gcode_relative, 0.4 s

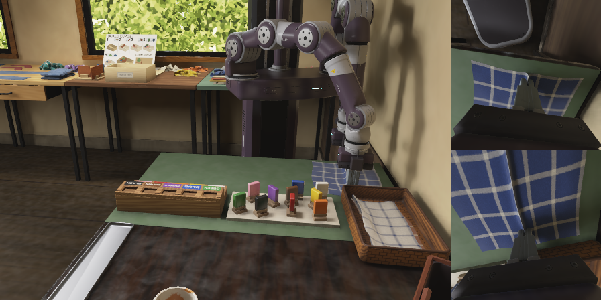R 499 39 13, 1 0 -100, 39 92 0, 2. L 318 112 13, -1 0 -100, 38 92 0, 2. Base. Camera 1401 -547 525, -91 20 -36, 21 98 0

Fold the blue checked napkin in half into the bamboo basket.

T1 G91 G1 X0.0 Y-0.3 Z4.0 A0.0 B0.0 C0.0 S1.3
T2 G91 G1 X0.1 Y0.0 Z2.9 A0.0 B0.0 C0.0 S2.8
